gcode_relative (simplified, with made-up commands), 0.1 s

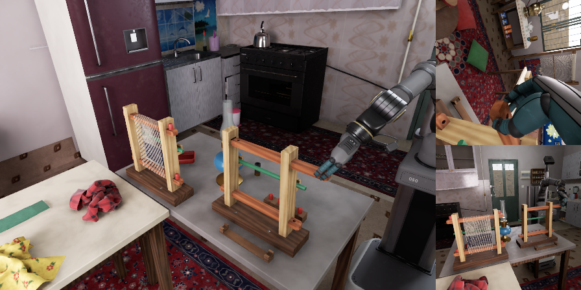R 642 -194 1102, 0 -50 -87, 100 -1 1, 21, tips 13 21 104, 18 54 105, 3 55 105. Base. Camera 1281 45 1532, -64 -61 -47, -68 73 -4

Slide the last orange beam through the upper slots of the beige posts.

G91 G1 X-0.1 Y-2.2 Z0.2 A0.0 B0.0 C0.0 S6.1
